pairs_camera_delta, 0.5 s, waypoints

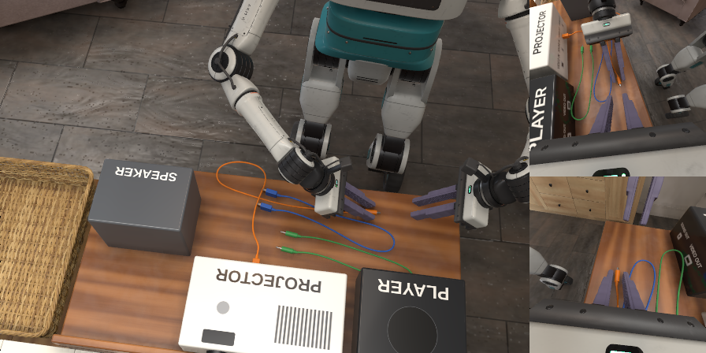R 248 81 1341, 70 40 59, -14 89 -44, 22. L 345 72 1253, -56 23 79, 24 -87 42, 23. Base. Camera 1258, -1 -44 -90

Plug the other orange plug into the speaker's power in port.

R: position x=+0 y=-5 z=-10 rotation rx=-0.1 ry=+0.0 rz=+0.0 grip=-22 | L: position x=+0 y=-1 z=+0 | base forward=+0 left=+0 turn_left=+0.0
